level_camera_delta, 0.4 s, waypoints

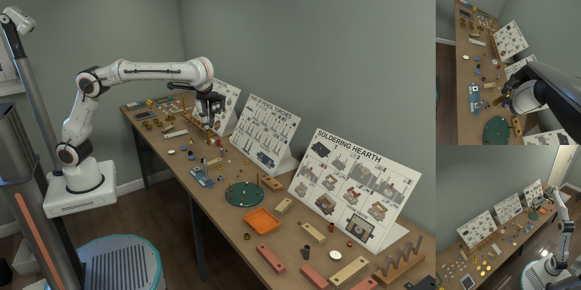R -76 521 1150, 1 100 0, 19 0 98, 8, tips 22 49 177, 34 82 179, 9 76 178, -14 61 80, -31 59 73. Base. Camera 827, -3 48 88, 100 7 0

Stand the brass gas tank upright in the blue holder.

R499499500500500500492t502507498i498492497m500499499r500500500l501499500 B468578500
